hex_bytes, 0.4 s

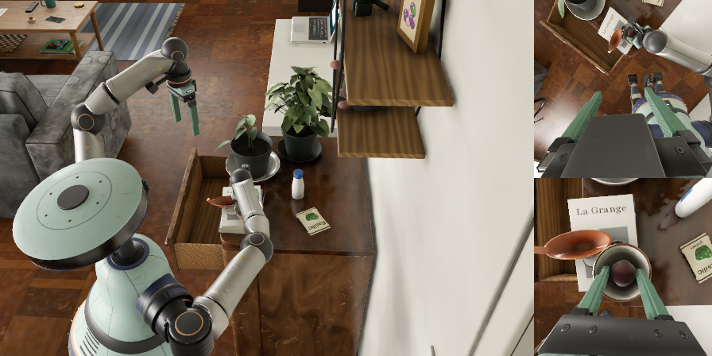R -95 1256 1245, 6 93 35, 99 0 -16, 49. L -253 851 1194, 0 100 0, 66 0 -75, 80. Camera 2139, -2 67 75, 100 3 0

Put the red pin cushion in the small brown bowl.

8008057E480080080046180F81F8007E57F7800000
